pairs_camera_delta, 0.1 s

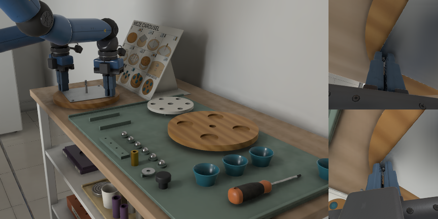R -195 -62 1342, 0 94 34, -97 -9 25, 8. L -378 -83 1397, -1 94 34, 70 24 -67, 8. Base. Camera 429, 0 -94 -34

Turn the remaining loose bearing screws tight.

R: position x=+0 y=+0 z=+0 rotation rx=+0.0 ry=+0.2 rz=+0.2 grip=+15 | L: position x=+0 y=+0 z=+0 rotation rx=+0.0 ry=+0.4 rz=+0.1 grip=+15 | base forward=+0 left=+0 turn_left=+0.0
